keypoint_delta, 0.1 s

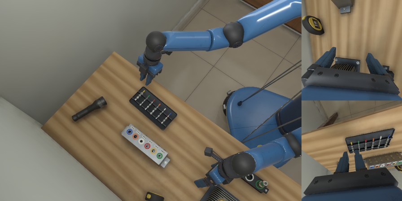R -65 1094 507, -22 95 -24, 73 0 -68, 22. L 171 1127 112, -39 92 -6, 71 34 61, 94. Camera 1207, -4 94 35, 100 4 0

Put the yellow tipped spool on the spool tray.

done
